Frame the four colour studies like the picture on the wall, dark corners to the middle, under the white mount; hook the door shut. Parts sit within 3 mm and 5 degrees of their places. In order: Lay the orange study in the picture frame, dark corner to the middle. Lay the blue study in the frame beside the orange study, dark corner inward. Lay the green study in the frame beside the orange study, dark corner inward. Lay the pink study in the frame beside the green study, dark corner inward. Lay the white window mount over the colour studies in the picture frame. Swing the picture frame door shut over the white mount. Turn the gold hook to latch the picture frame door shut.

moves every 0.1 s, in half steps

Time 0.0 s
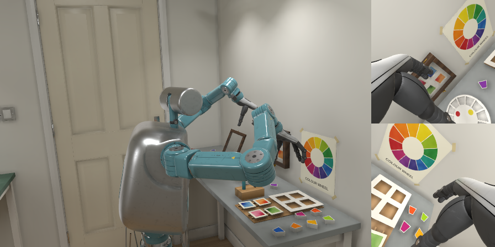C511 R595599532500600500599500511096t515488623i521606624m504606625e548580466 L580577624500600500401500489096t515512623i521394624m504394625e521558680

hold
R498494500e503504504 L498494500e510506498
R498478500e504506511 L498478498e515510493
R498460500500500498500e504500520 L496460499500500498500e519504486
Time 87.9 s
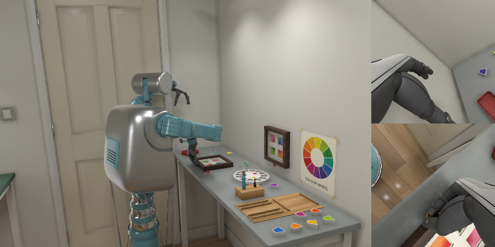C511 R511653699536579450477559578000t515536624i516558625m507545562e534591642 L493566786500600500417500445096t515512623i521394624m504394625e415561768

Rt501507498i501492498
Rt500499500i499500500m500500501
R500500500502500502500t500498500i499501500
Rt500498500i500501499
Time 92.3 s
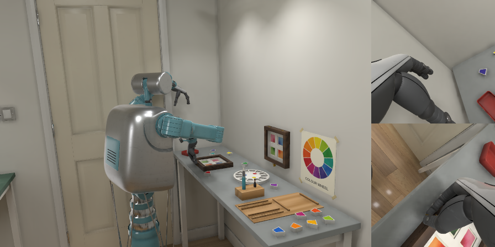C511 R511651702534585459476550583000t516540623i518555624m506545564e536592640 L493566786500600500417500445096t515512623i521394624m504394625e415561768

Rt500507498i500494498m500499501
R496500499t499500500i499500500m500499501
Rt500499500i499501500
R495500497t500499500i499502500
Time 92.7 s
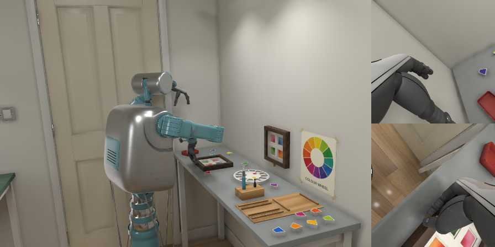C511 R510651702534585459476550583000t515538624i516557624m506544564e535592640 L493566786500600500417500445096t515512623i521394624m504394625e415561768

R487494495502500502500t501498500i500502500e504492499
R480486494507500503500t501493500i500506500m500500502
R484470493519500504500t500486500i500514500m500501504
R491454494533500509500t499482500i499519501m500500504
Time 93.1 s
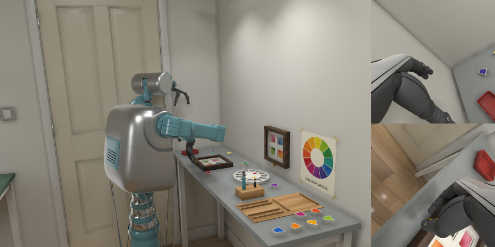C511 R507647701532589467475541588012t516529624i516567624m507544567e538591638 L493566787500600500417500445096t515512623i521394624m504394625e415561768

R500440498542504516500t499483500i499517501m500500502
R505434505545508517500i499508501m500500505
R511436512540510516500i500503500m500500505
R512444516532510516500m500500505
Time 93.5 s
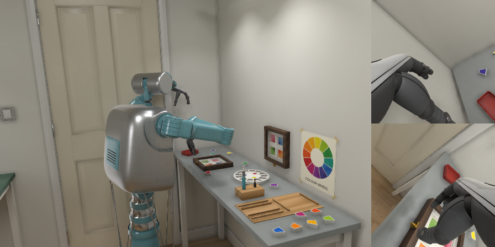C511 R507634704519598495477510597031t515515624i515579625m506544572e546591625 L493566786500600500417500445096t515512623i521394624m504394625e415561768

R511458514523510513500
R506472511516506509500
R503486505509502504500
hold
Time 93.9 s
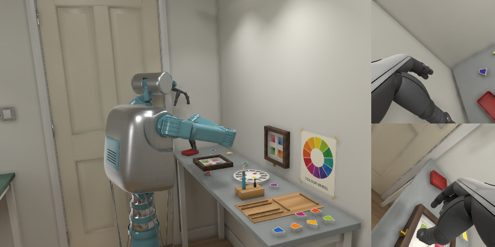C511 R508628706513599504480499598032t515515624i515579625m506544574e547592621 L493566786500600500417500445096t515512623i521394624m504394625e415561768

hold
hold
R500500500
hold
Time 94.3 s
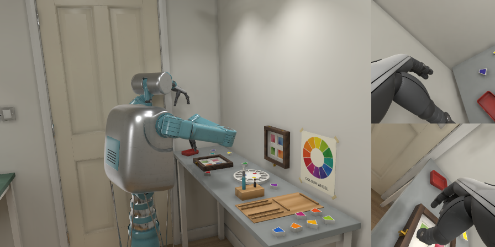C511 R508628706513599504480499598032t515515624i515579625m506544574e547592621 L493566786500600500417500445096t515512623i521394624m504394625e415561768

hold
hold
hold
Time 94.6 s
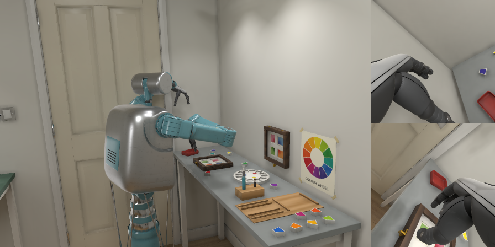C511 R508628706513599504480499598032t515515624i515579625m506544574e547592621 L493566786500600500417500445096t515512623i521394624m504394625e415561768

hold
hold
hold
hold
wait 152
done
